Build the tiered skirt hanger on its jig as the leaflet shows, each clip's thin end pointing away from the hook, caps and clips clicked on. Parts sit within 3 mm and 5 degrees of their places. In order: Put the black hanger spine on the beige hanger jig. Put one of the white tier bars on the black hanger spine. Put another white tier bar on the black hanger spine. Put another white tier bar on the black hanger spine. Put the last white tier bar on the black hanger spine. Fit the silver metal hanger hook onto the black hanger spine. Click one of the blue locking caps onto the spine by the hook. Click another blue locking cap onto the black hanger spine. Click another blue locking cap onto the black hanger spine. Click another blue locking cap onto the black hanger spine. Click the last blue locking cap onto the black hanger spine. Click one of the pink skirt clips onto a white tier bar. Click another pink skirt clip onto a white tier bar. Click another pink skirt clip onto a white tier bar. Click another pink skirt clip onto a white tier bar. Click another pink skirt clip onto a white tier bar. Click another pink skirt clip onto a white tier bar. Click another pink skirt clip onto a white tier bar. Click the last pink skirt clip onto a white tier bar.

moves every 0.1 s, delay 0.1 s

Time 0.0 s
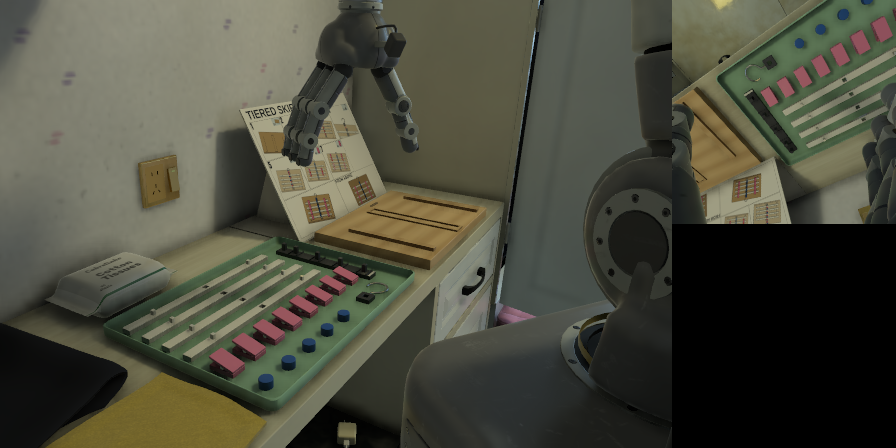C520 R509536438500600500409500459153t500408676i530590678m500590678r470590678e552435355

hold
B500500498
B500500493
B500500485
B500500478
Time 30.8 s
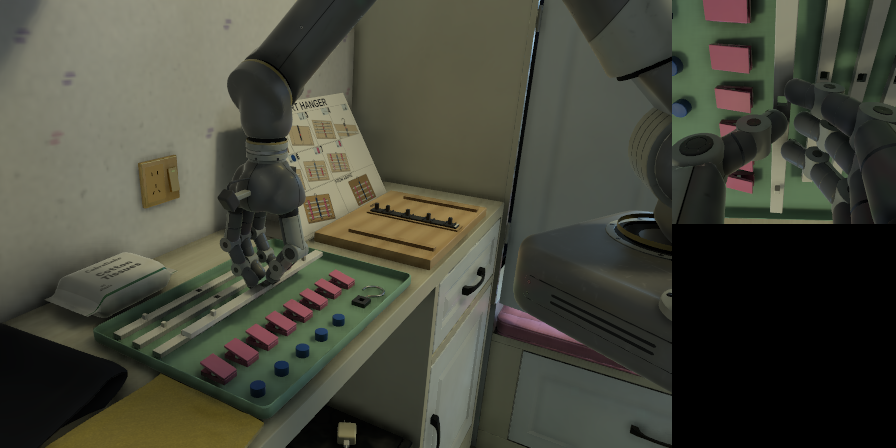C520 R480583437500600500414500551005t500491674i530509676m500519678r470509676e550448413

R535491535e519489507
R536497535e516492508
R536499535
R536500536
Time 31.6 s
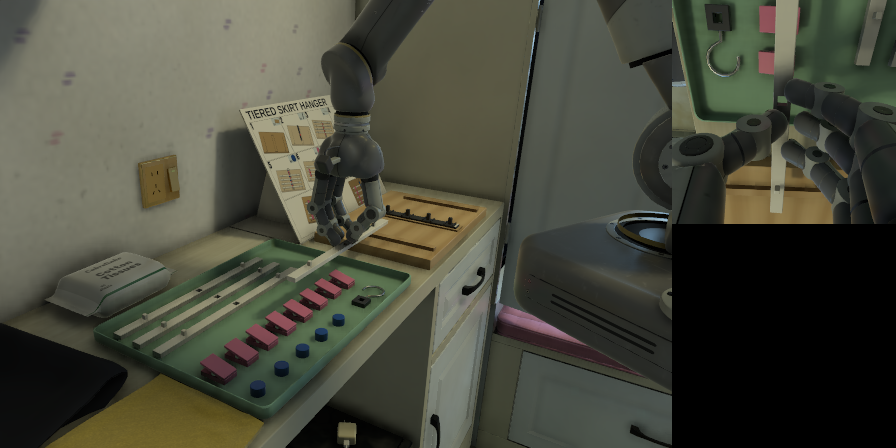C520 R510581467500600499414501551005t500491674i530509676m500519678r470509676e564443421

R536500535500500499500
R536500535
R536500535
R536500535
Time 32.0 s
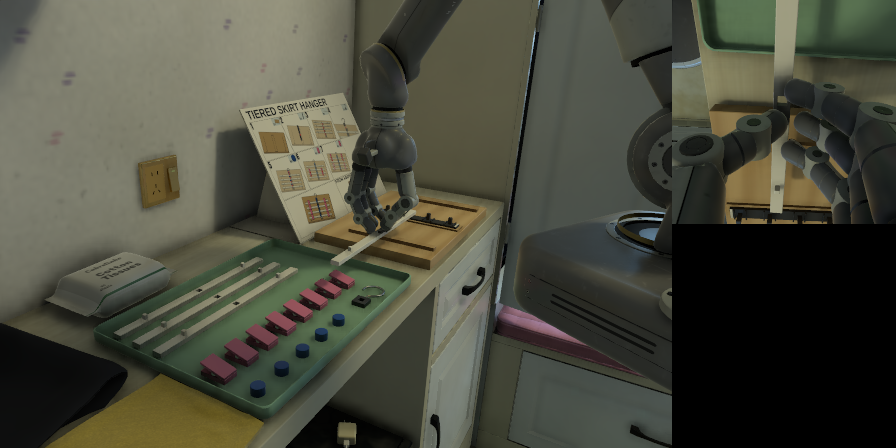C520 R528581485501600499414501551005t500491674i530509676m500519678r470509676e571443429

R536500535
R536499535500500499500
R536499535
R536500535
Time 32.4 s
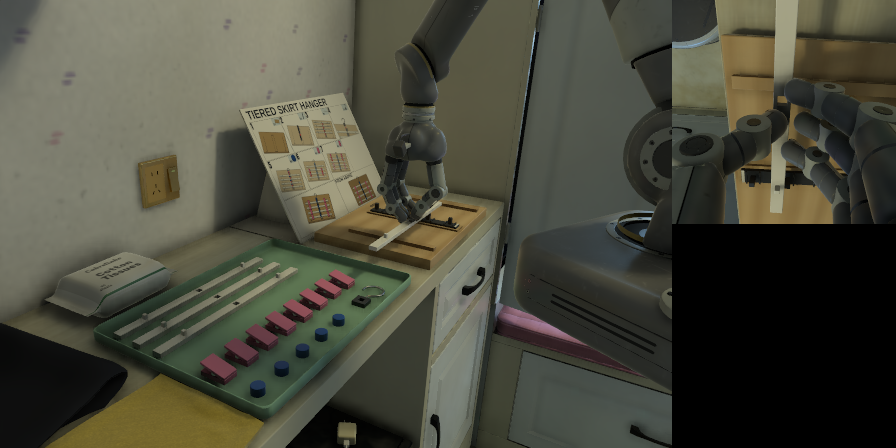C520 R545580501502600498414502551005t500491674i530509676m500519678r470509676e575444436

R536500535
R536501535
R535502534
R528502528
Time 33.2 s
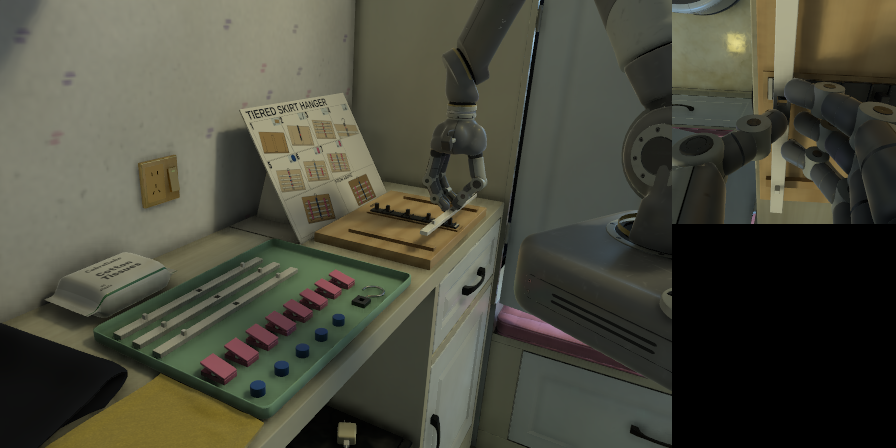C520 R567583522502600498414502551005t500491674i530509676m500519678r470509676e582450449

hold
hold
hold
R500501500500500499500
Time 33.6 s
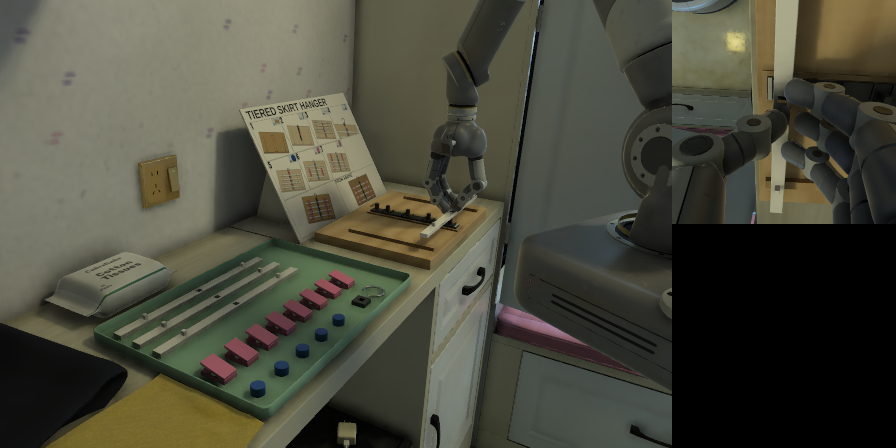C520 R567584522502600499414502551005t500491674i530509676m500519678r470509676e581450450

R499501500499500498500
R497502501498499498500
R498502501
R500502500499500499500
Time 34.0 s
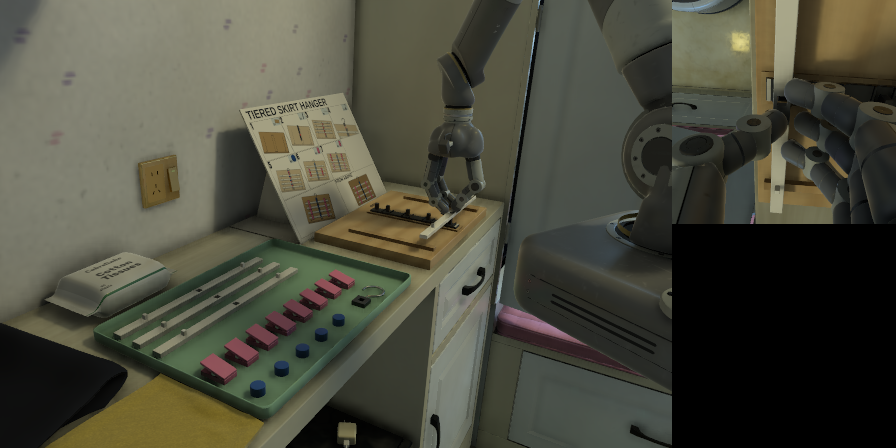C520 R566585523504600497414505550005t500491674i530509676m500519678r470509676e580452451

hold
R500501500
R500502500
R500503500
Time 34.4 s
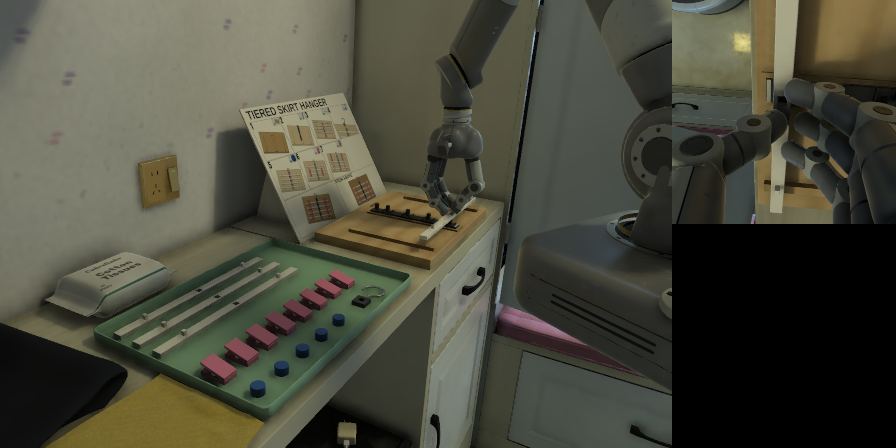C520 R566585522505600496414506550005t500491674i530509676m500519678r470509676e579452451

R500504500
R500504500
R500505500
R500505500
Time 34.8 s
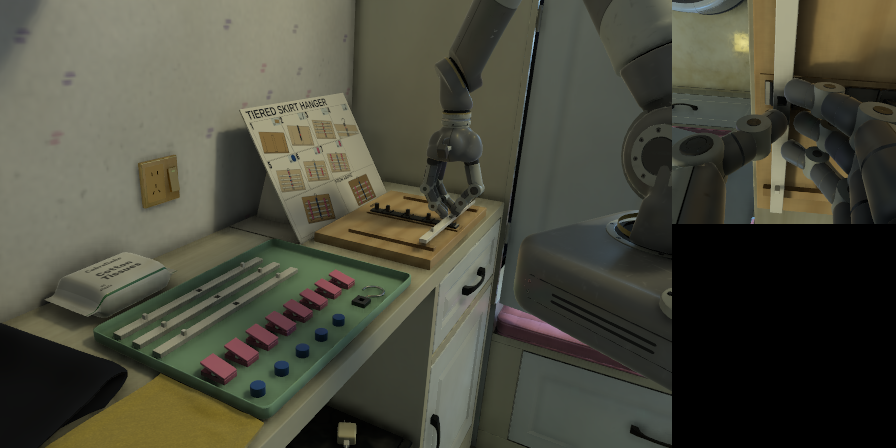C520 R566587522505600496414506550005t500491674i530509676m500519678r470509676e579453453

R500505500
R500504500
R500503500
hold
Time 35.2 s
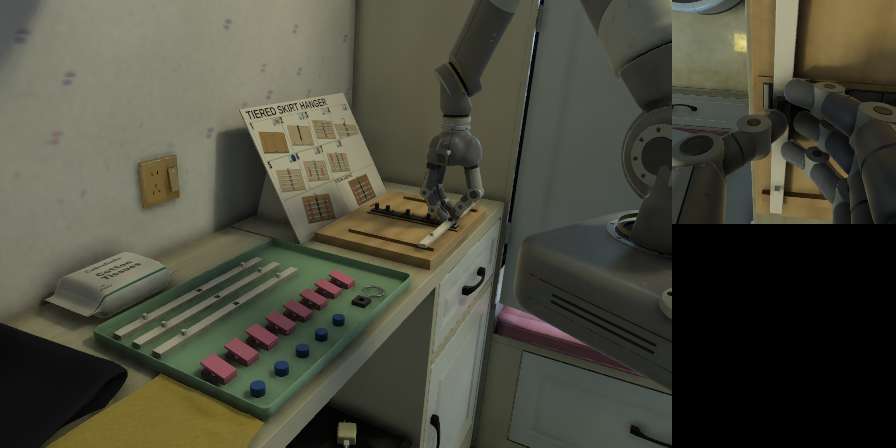C520 R566589523505600496414506550006t500490674i530509676m500519678r470509675e579454453

R500500500
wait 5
R500499500t500504499i500499500r500499500
Rt500501500i500499500r500499500
R500497500t500498500i500502500m500502500r500502500
R500494499t500496500i500503500m500503500r500503500
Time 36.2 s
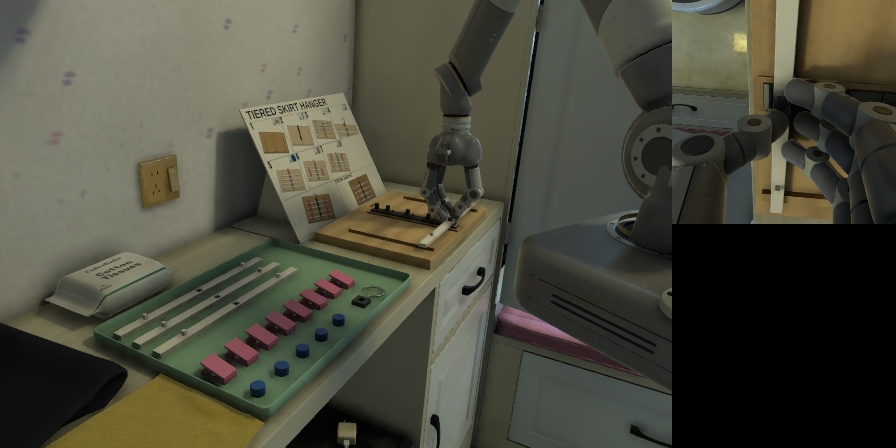C520 R566588522505600496414506550006t500491674i530509676m500519678r470509676e579454453

R496488496t500495500i500505500m500505500r500505500
R490483492t500492501i500507501m500503500r500506501
R478485482t500492502i500506502m500499500r500506502
R467491472500500501500t500493502i500505502m500497500r500505502
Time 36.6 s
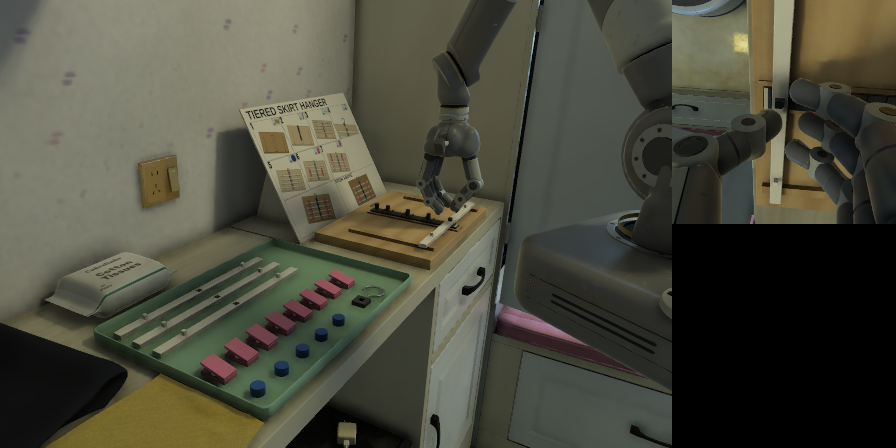C520 R561582518505600496414506550016t500484675i530515677m500523678r470515676e578450448

R463496467t500495501i500504501r500504501
R462498467m500498500r500503501
R461500467500500500500
R461500468501500501500
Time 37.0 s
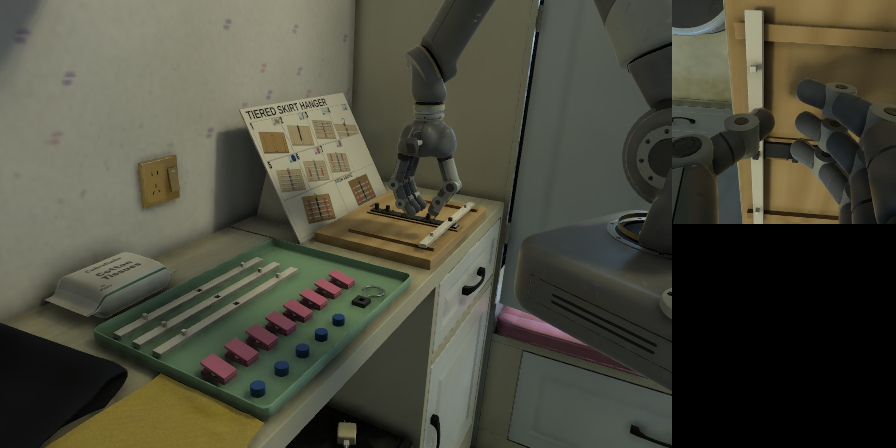C520 R546581505504600497414505550018t500479676i530519678m500520678r470519678e575447441

R462500468
R462500467
R462500467
R462500468500500501500
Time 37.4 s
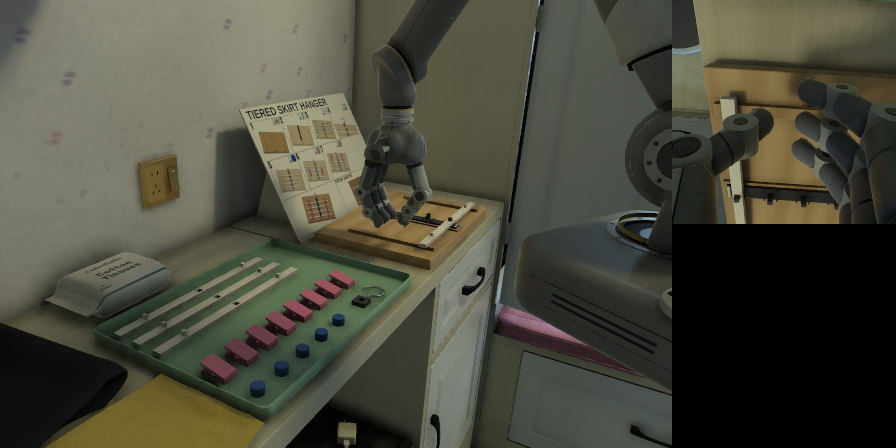C520 R527581489503600498414504551018t500479676i530519678m500520678r470519678e568445432

R462500467
R462500467500500501500
R461500467
R462500468500500501500
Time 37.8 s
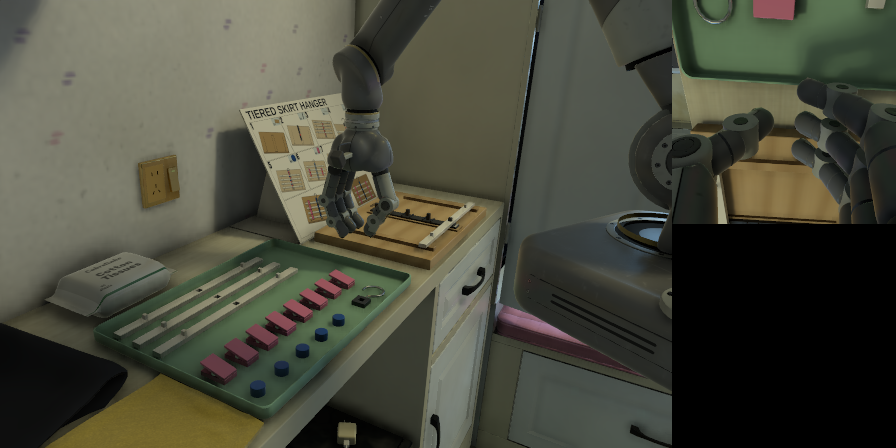C520 R512581476502600498414503551018t500479676i530519678m500520678r470519678e564445428

R462500468
R462500467501500501500
R462499467
R462500467
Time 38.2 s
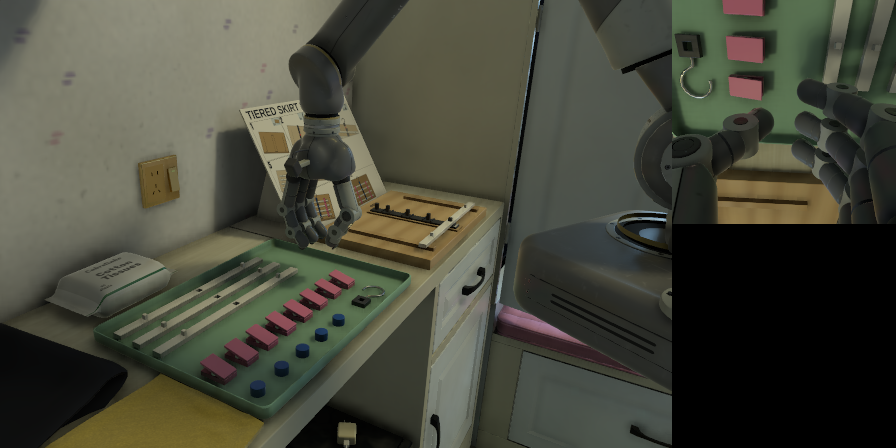C520 R492581459502600500414502551018t500479676i530519678m500520678r470519678e555447421

R462500468500499501500
R462500468
R462502467500500502500e480510485
R464505469
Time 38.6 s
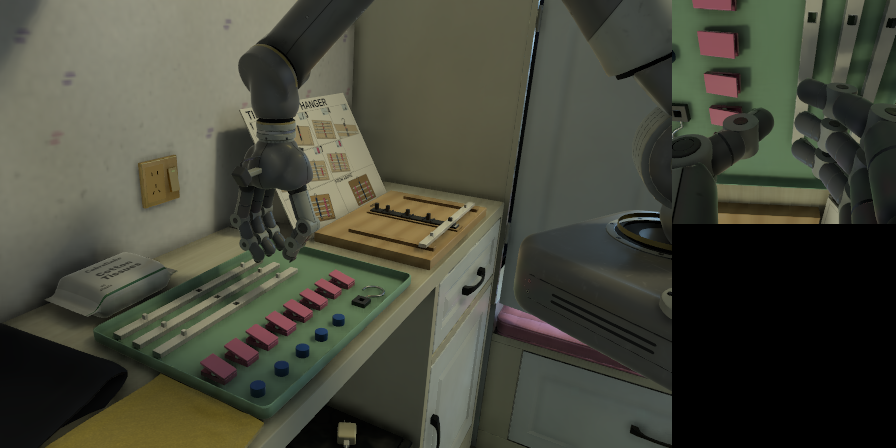C520 R477581446501600500414501550018t500479676i530519678m500520678r470519678e549450418

R471510476
R481513484
R491512492
R497510497
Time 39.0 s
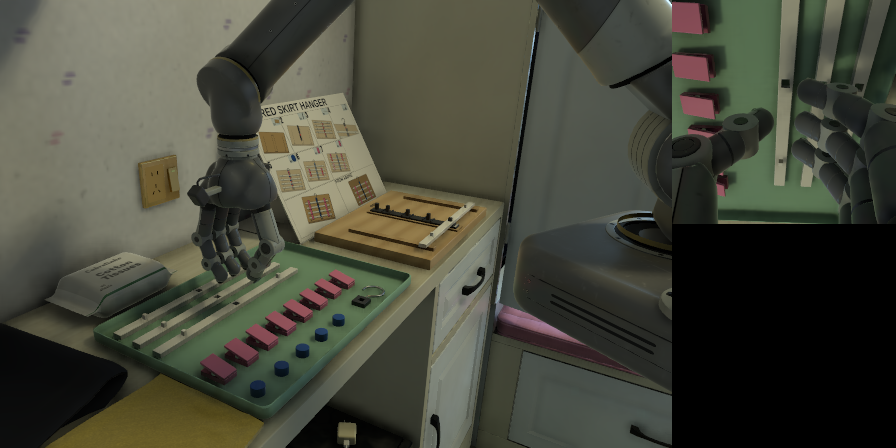C520 R466586437500600500414500550018t500479676i530519678m500520678r470519678e541456413

hold
R500502501
hold
hold
R501510501501500500500
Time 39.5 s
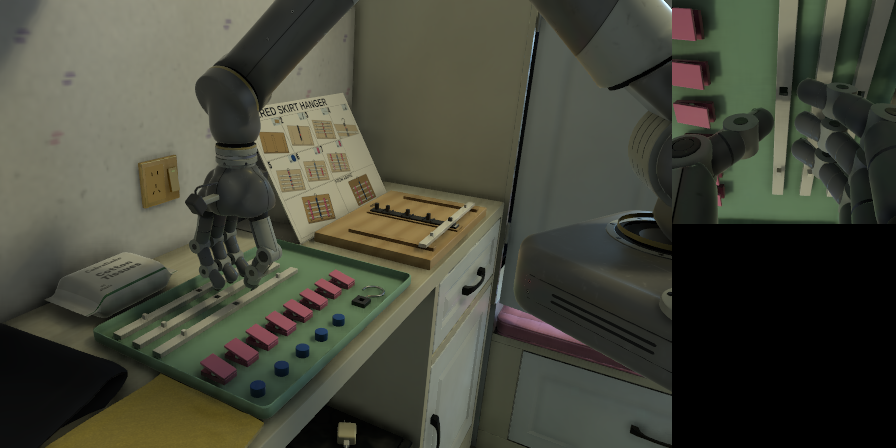C520 R465588437500600500414500551018t500479676i530519678m500520678r470519678e539457413

R501519501
R500518500
R500511501
R501504500
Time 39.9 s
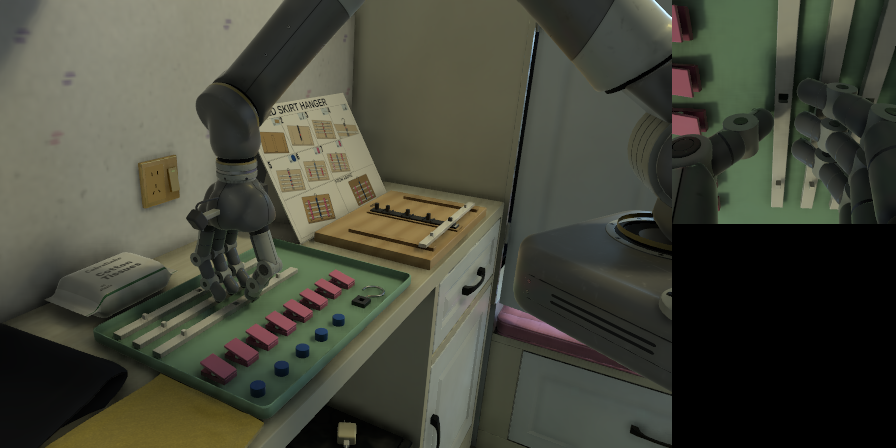C520 R466595437500600500414500551018t500479676i530519678m500520678r470519678e536460414

R500501500
R500500500
hold
Rt500505500i500497500r500497500
Rt500509497i500496500r500495499
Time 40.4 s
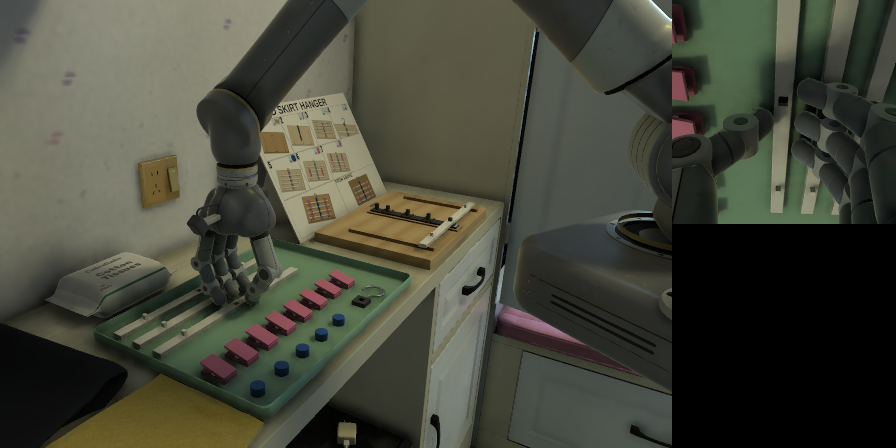C520 R466596437500600500414500551018t500479676i530519678m500520678r470519678e536460414

Rt500509497
Rt500509497i500495499r500495499
Rt500508498i500495499r500495499
Rt500507498i500495499r500495499
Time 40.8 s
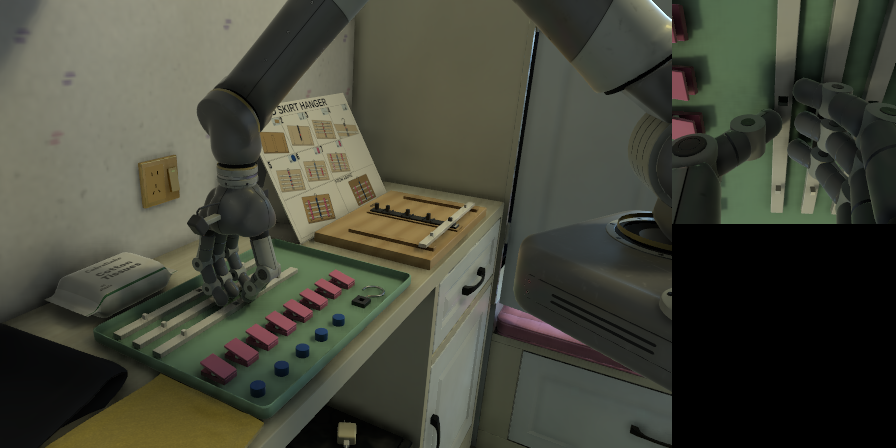C520 R466596437500600500414500551010t500487673i530515678m500520678r470514677e536460414

Rt500507498i500495499r500495499
Rt500507498i500495499r500495499
Ri500495498r500494498
Ri500494498r500494497
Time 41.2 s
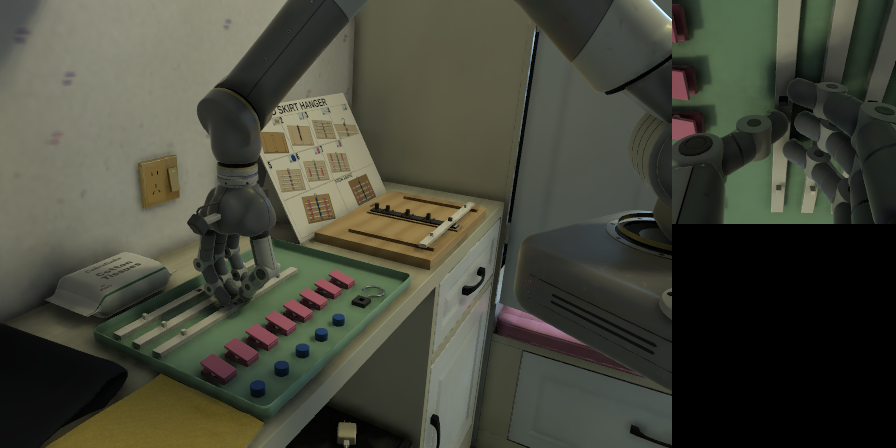C520 R466595437500600500414499551005t500492673i530510677m500520678r470510677e536460414

hold
Ri500494497r500494497
hold
hold
R500498500
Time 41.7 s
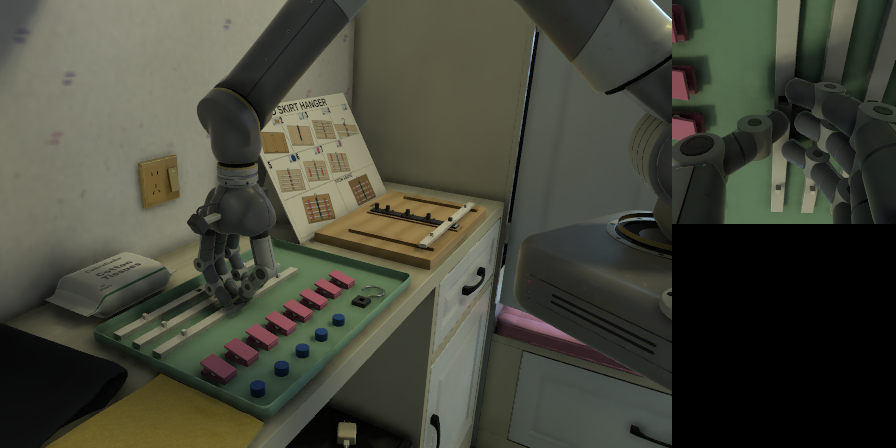C520 R466595437500600500414500551005t500491673i530510676m500520678r470509676e536460414

R500493500
R501484501
R504476504
R513472513
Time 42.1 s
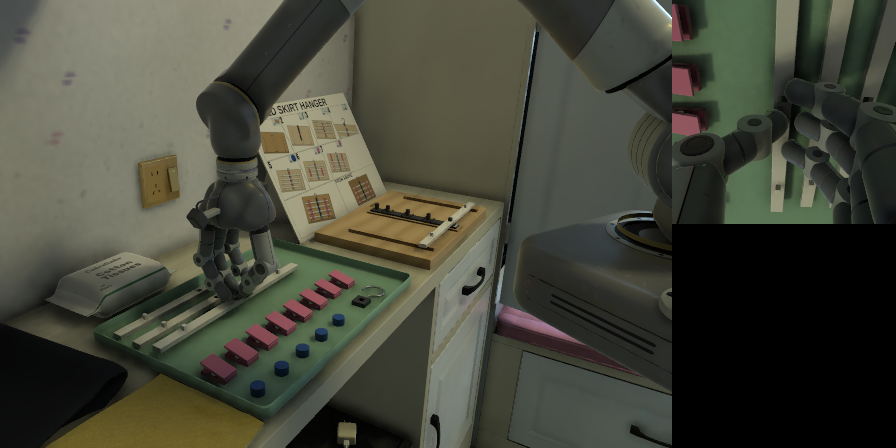C520 R466590437500600501414499551006t500491674i530509676m500520678r470509676e539457413

R523472523
R530480531
R534490534
R535497535
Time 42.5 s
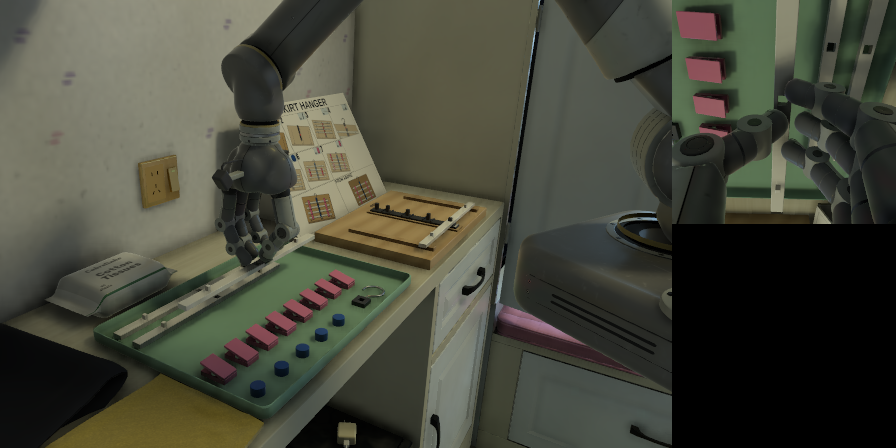C520 R475581446499600501414499550006t500491674i530509676m500520678r470509676e547451416

R535500536
R536500536500500499500
R536500536
R535500536500500499500
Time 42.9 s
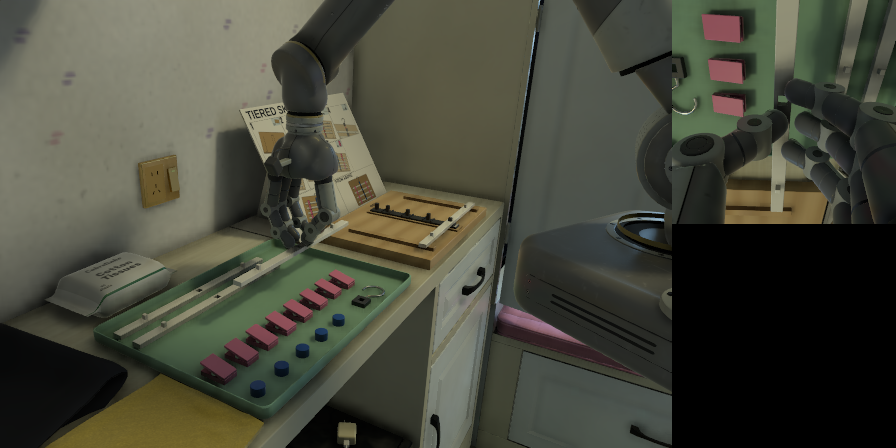C520 R493580464500600500414500551006t500491674i530509676m500520678r470509676e557447423

R535500536
R535500535500501499500
R535499536500501499500
R535499536
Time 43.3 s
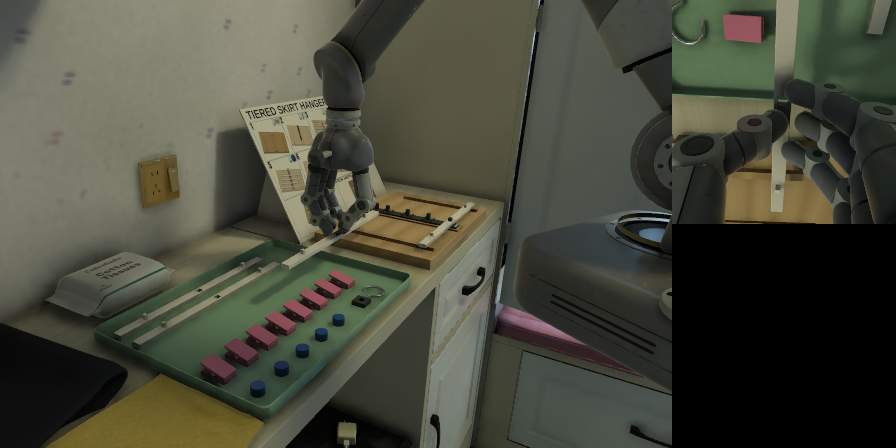C520 R507580478501600500414500551006t500491674i530509676m500520678r470509676e562446428

R536500536
R536500536500500499500
R535500536
R535500535
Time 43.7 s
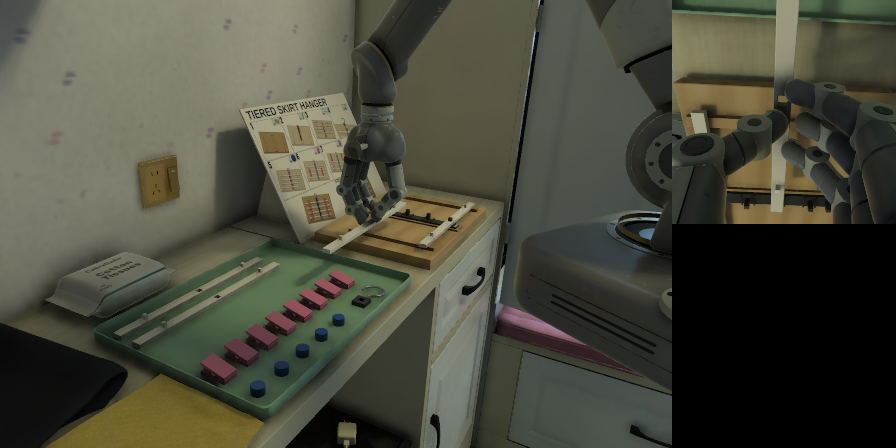C520 R525580497501600500414501551006t500491674i530509676m500520678r470509676e568447437

R536500535
R535499536
R535500536
R535501535
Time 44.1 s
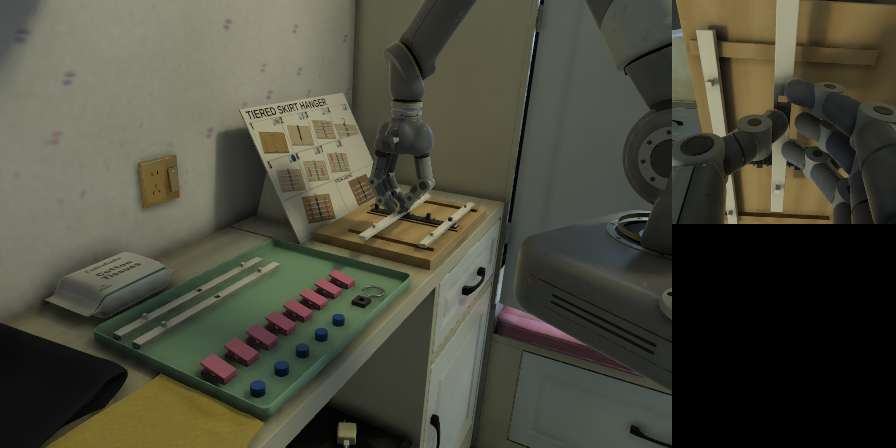C520 R540580513502600500414501551006t500491674i530509676m500520678r470509676e574450445

R534501534
R529503528
R521504521500500499500e502508513
R511506512e499507509
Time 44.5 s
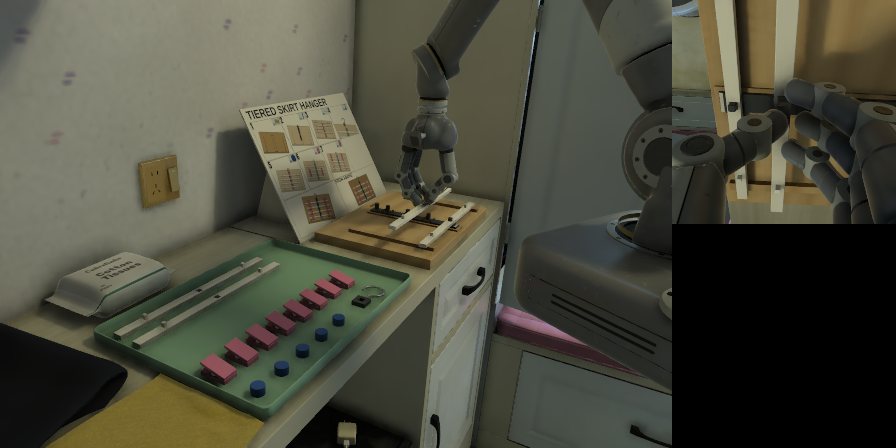C520 R554581526502600499414502551006t500491674i530509676m500520678r470509676e577453452

R503508504e499505505
R501505501e499503502
R500501500e499500500
Re499499500
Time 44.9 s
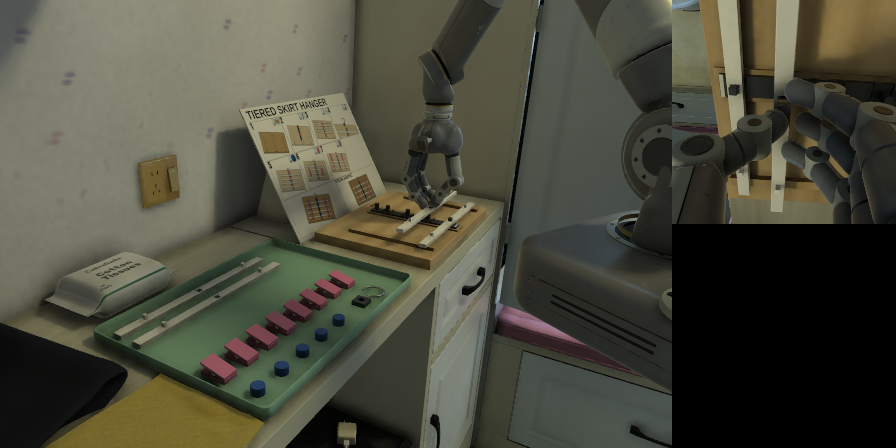C520 R556584529502600499414502551006t500491674i530509676m500520678r470509676e577455453

hold
hold
R499502500499500500500
R498503501498500499500
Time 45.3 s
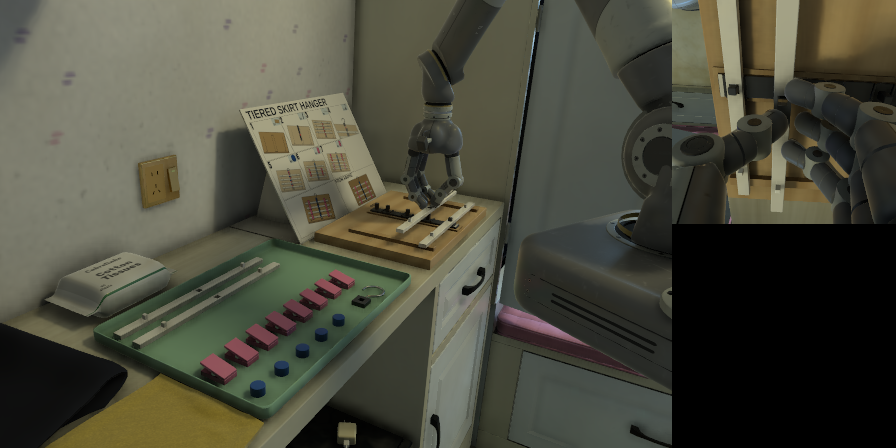C520 R556584529503600499414503551006t500491674i530509676m500520678r470509676e576455454

R499502501498500499500
R500501500
R501501500
R500502500
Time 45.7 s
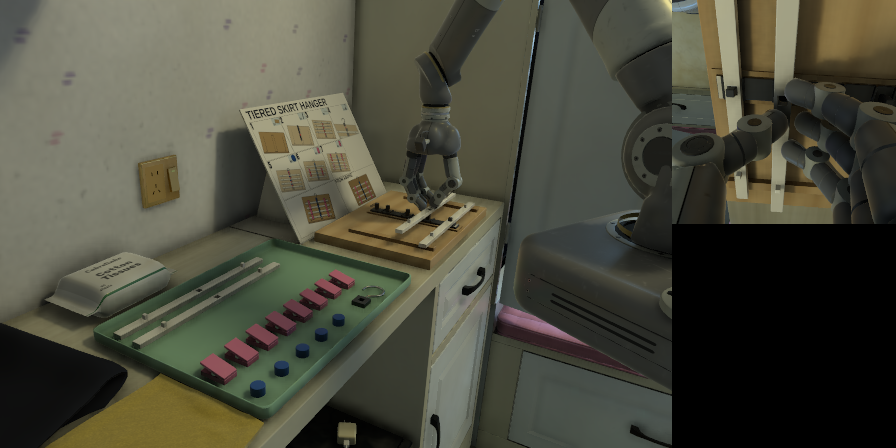C520 R556585529503600497414504551006t500491674i530509676m500520678r470509676e576456455

R499502500
R500502499
R500503500
R500505500
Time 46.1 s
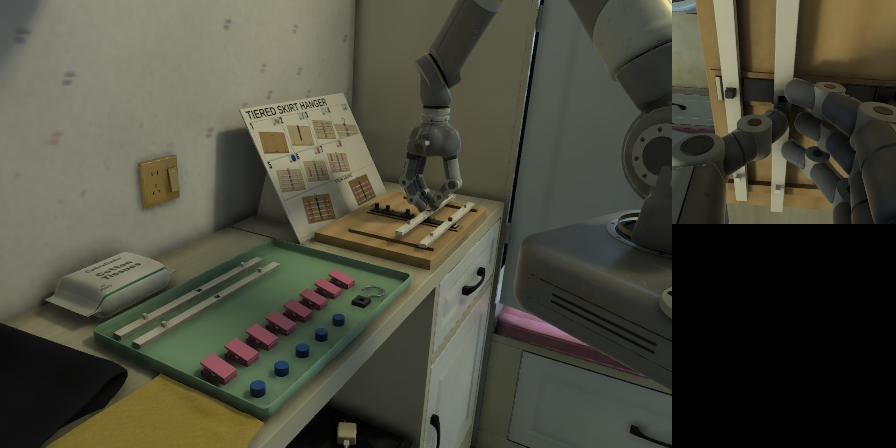C520 R556586529503600497414504551006t500491674i530509676m500520678r470509676e576457456

R500505500
R500505500
R500505500
R500505500
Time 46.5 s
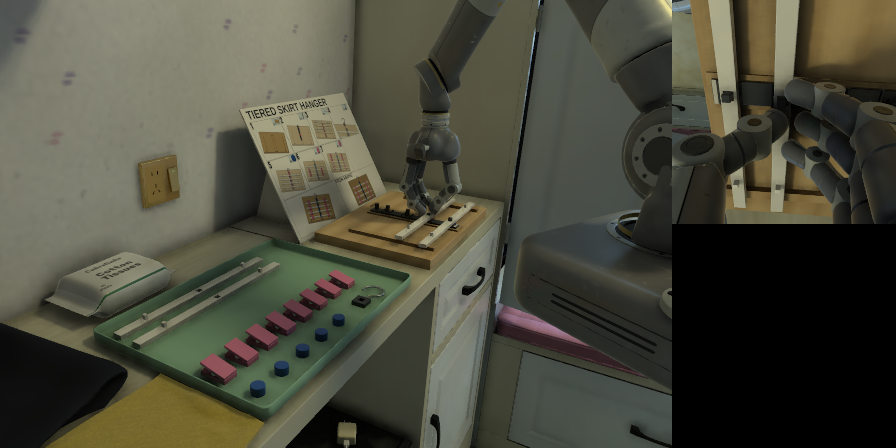C520 R556588529503600497414504551006t500491674i530509676m500520678r470509676e575458456

hold
R500500500i500496500
hold
Ri500497500
